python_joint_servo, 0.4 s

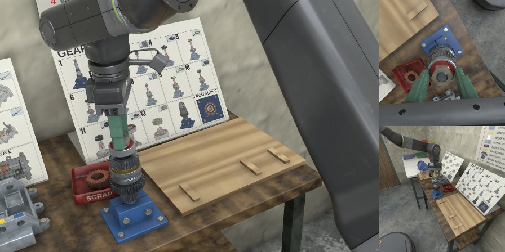R joints -14 49 60 0 71 -45, 678 85 203, 0 0 -100, -86 52 0, 42. Torso joints 512. Camera 4 316 614, 76 -42 -50, -52 -85 -6
arm.servo_j([-0.241, 0.860, 1.039, 0.001, 1.241, -0.787])
arm.gripper.move(0.042)
torso.move(0.512)

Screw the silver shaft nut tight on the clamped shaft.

arm.servo_j([-0.244, 0.860, 1.043, -0.004, 1.236, -1.640])
